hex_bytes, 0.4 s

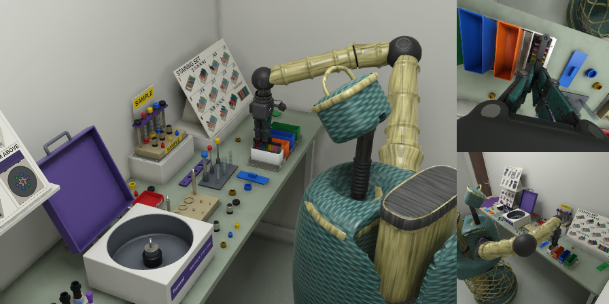R 108 1002 1780, 0 100 -1, -45 -1 -89, 11. Base. Camera 1922, -1 52 86, 100 2 0

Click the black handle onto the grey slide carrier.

7FD7FD876800800800FEE800800800
